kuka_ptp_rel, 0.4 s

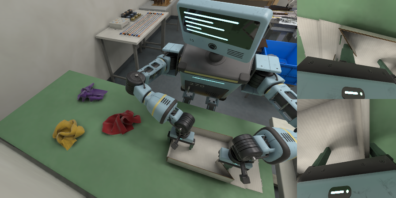R joints 130 20 -104 99 96 -77 74, 492 -51 14, 0 1 -100, 5 -100 -1, 105. L joints 119 36 -83 98 88 -96 64, 534 175 49, 0 2 -100, 6 -100 -2, 0. Torso joints 333. Base. Camera 855 -37 751, -61 -31 -73, -40 91 -5

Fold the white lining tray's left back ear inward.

R: PTP_REL {A1 0.02, A2 -0.02, A3 0.00, A4 0.04, A5 0.00, A6 -0.01, A7 0.06}
R: GRIP(106.3)
L: PTP_REL {A1 0.14, A2 -7.50, A3 0.14, A4 -10.18, A5 -1.02, A6 -0.07, A7 -2.74}
